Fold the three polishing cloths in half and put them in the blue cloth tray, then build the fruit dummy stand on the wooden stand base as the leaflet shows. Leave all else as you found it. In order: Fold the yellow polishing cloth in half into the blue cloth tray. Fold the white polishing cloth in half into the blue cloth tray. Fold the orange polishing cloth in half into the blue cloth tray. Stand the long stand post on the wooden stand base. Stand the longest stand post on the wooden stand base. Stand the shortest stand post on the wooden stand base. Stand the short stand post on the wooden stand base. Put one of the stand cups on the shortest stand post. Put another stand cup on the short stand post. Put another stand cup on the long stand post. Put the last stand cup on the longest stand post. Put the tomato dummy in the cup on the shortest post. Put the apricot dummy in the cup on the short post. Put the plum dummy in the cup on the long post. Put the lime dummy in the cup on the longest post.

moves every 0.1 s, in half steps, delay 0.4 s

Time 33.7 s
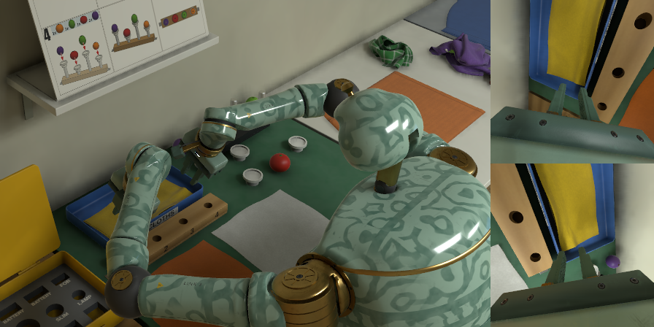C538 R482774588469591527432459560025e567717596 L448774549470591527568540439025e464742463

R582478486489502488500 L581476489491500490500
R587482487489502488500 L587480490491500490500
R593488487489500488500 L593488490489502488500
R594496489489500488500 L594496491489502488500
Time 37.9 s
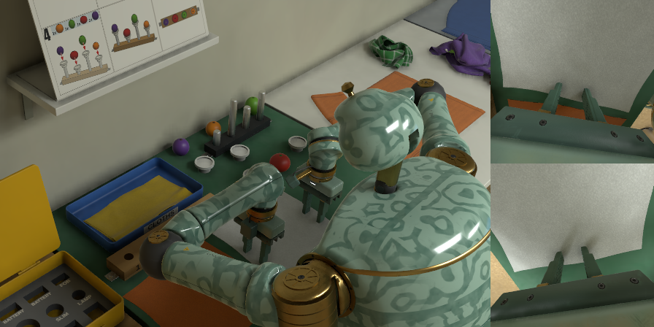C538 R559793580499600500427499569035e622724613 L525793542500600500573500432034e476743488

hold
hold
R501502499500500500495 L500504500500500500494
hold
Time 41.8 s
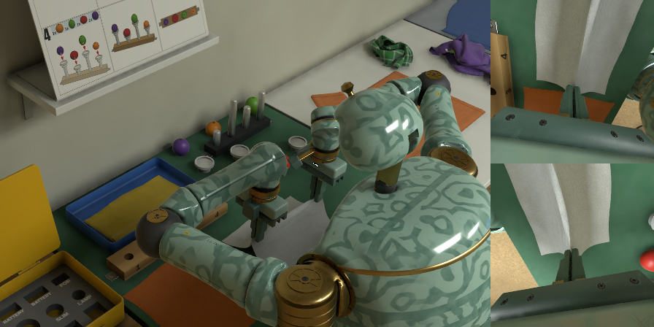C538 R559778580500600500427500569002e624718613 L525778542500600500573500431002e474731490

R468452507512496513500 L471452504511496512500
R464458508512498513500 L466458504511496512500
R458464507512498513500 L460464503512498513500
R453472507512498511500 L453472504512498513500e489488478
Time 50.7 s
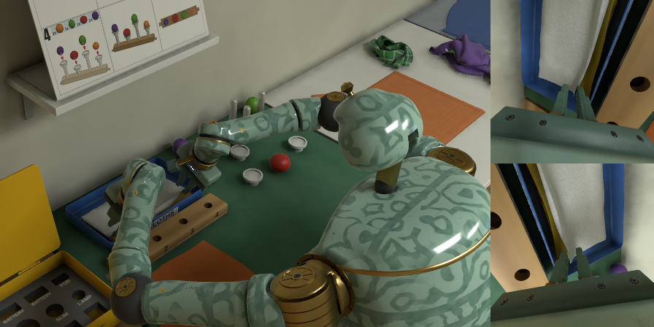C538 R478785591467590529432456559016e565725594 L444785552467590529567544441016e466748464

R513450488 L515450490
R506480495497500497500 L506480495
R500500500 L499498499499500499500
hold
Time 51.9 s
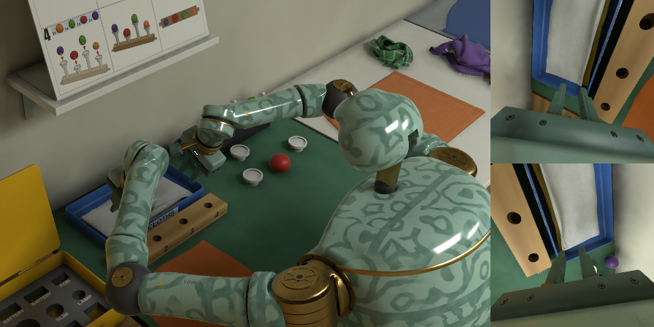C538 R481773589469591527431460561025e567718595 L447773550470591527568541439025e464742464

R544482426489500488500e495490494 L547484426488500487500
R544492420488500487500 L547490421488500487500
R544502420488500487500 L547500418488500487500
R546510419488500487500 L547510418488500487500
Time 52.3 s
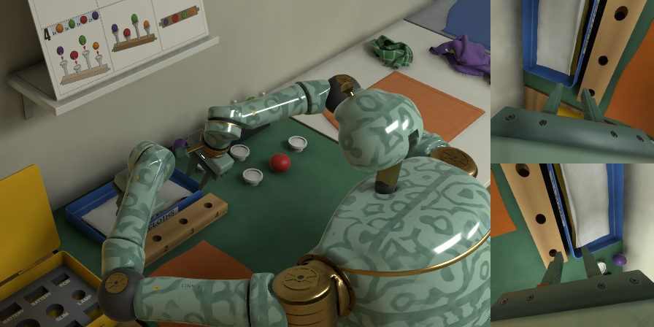C538 R487770578474594522430466562035e568714596 L453769539474594523570535438035e461738457

R546512419488500487503 L547514418488500487503
R544514420488500487500 L547514418487500485500
R544514420488500487500 L547516418487500485500
R543518422489500488500 L546518422488500487500
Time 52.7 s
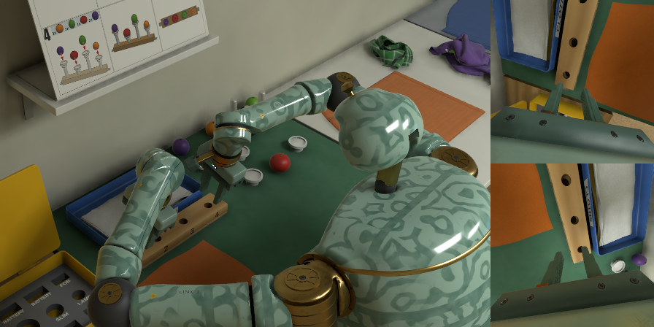C538 R496768562482597515427477564035e566712594 L463768523482597516573524436035e460733445

R540522427489500488500 L544522426488500487500
R533528441491500490500 L538528437489500488500
R528532454492500491503e487536488 L528534451492500491503
R519534470e491536492 L519536467495500494500
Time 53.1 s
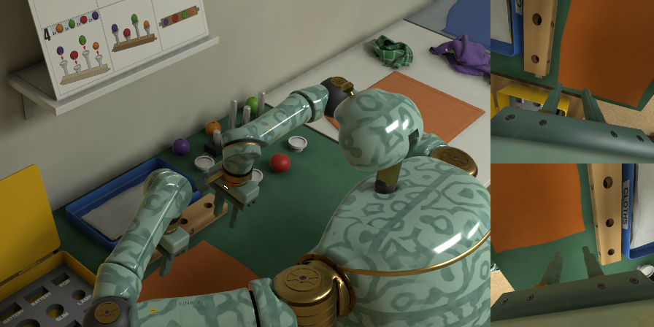C538 R506771545491599507425489566038e563714592 L473771506491599507574511434038e460730432

R511532482 L512532481
R505520493 L505520490
hold
hold
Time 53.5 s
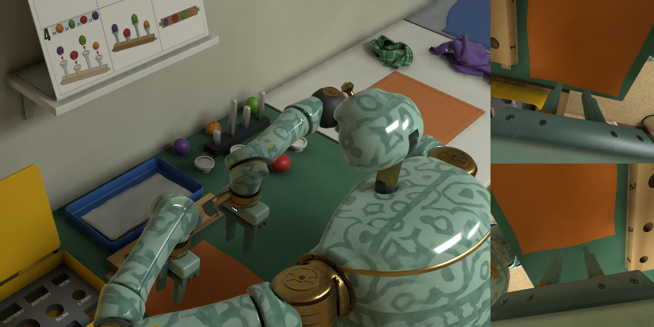C538 R513777532499600501425499566041e559720588 L480777493499600501575502434039e463731422

hold
hold
hold
R499506499 L501504501
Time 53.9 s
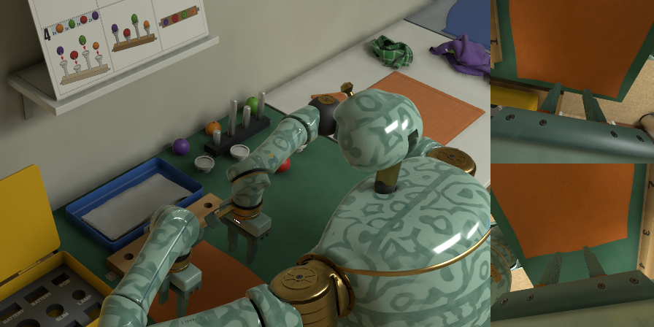C538 R514781530500600500425500566041e559724588 L481782490500600500575500434041e463733420

R499512499 L501512501
R500520497 L499522501
R500524497 L499526501
R500528497 L500528500
R499528499 L500530500
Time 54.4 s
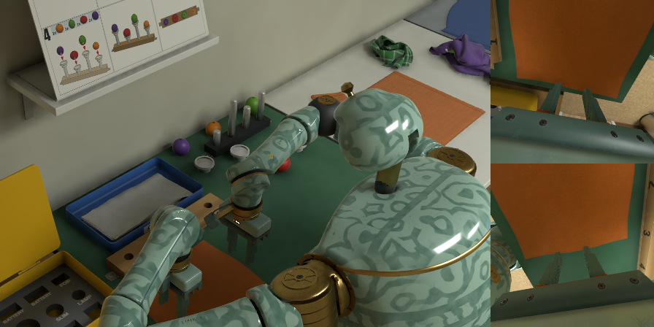C538 R514782530500600500425500566041e559724588 L482782490500600500575500434041e463734420

R499528499 L500530500
R501528499 L500528500e506522500
R501520499 L500520500
R501512499 L501512499
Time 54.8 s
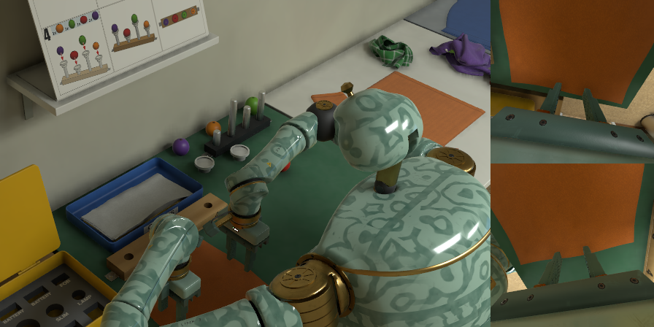C538 R514788530500600500425500566041e558727587 L481788491500600500575500434041e464736420

R501506499
R500504500500500500497 L500504500500500500497
R500504500500500500496
hold
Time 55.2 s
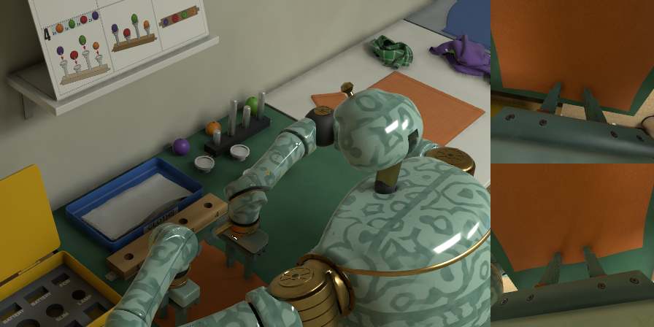C538 R514793530500600500425500566041e558731587 L481793491500600500575500434041e465740420

hold
hold
R501504499500500500496 L500504500500500500495
hold
hold
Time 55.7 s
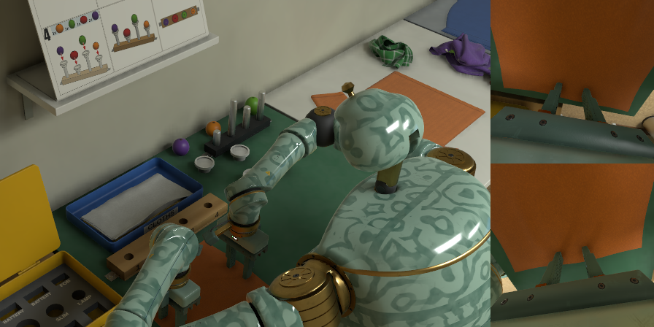C538 R514793530499600500425499566038e558731587 L481793491500600500575500434039e465740420

R500504500
hold
R500500500 L500500500
hold
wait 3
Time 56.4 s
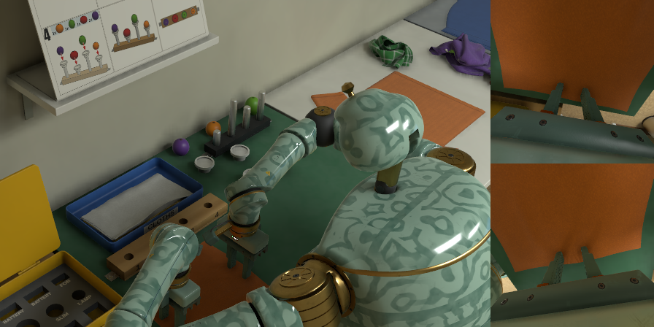C538 R514793530499600500425499566034e558731587 L481793491500600500575500434034e465741420

R500502500 L500502500
R500504500 L500504500
hold
L500506500
hold
R500506500
R500506500499500499495 L500504500500500500495
hold
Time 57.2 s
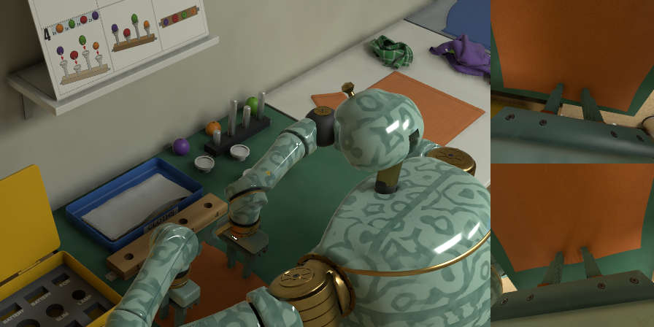C538 R514793530499600500425499566034e558731587 L481793491500600500575500434034e465740420

hold
R501504499500500500500
R501504499500500500494 L500506500500500500494
hold
R500506500500500500495 L500504500500498500494
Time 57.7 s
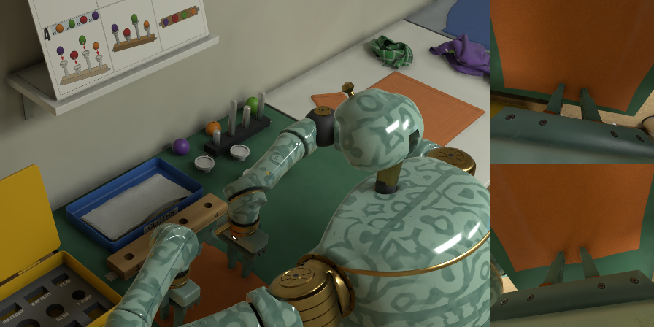C538 R514793530500600500425500566029e558731587 L481793491500600500575500434030e465740420

hold
hold
R500504500500500500494 L500506500500500500494
hold
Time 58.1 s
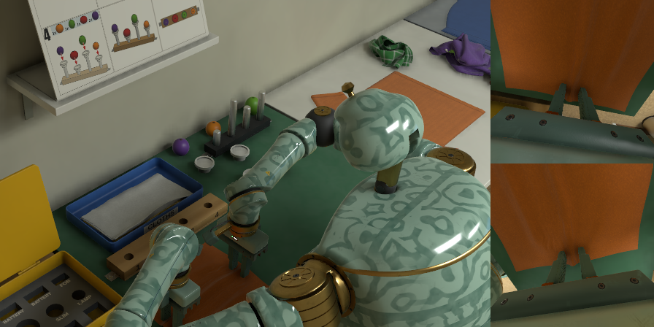C538 R514793530500600500425500566020e558731587 L481793491500600500575500434019e465741420

R500506500499500499495 L500504500500500500495
hold
R500504500500500500497 L500506500500500500497
hold
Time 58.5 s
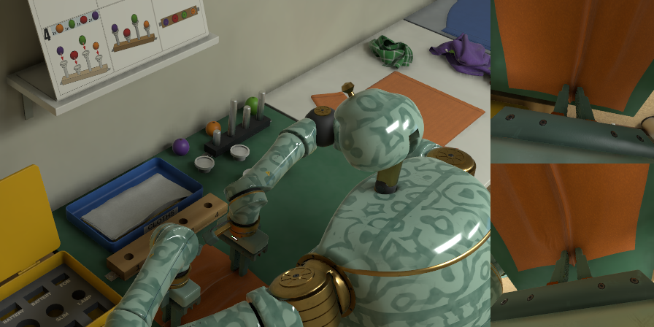C538 R514793530500600500425499566014e558731587 L481793491500600500575500434014e465740420

hold
R500504500500500500495
hold
hold
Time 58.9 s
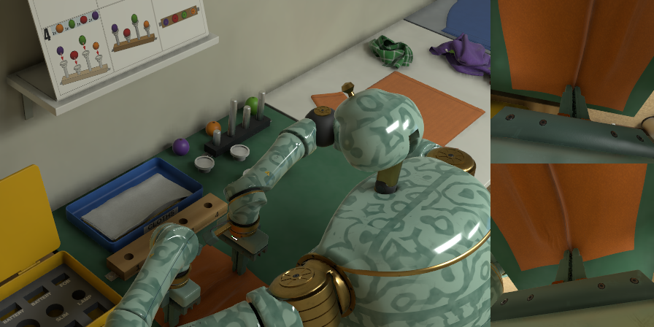C538 R514793529500600500425500566003e558731587 L481793491500600500575500434003e465741420

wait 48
R500488500 L500488500
R500470500 L500470500
R500456500 L500454500
R501450501 L501450499
R501446501 L500446500
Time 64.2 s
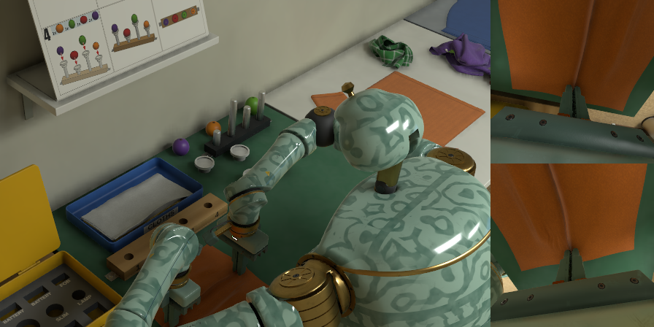C538 R514793529500600500425500566002e558731586 L481793491500600500575500434003e465741420

R500444500 L500444503
R499442501 L498442504
R497442505 L498442507501500499500
R494442511504500504500 L494442511507500505500
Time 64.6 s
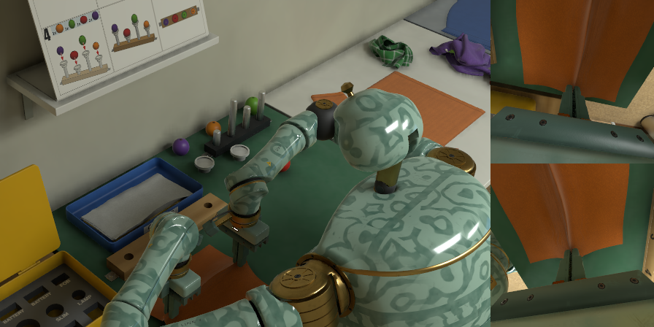C538 R514785530500600500425500566002e558726587 L481785491500600500575500434003e464736421

R491446516509500510500 L491444516509500510500
R489448521512500513500 L487448522510500515500
R486452526513500515500 L484452527512500513500
R483458532513500515500 L481458533512500513500
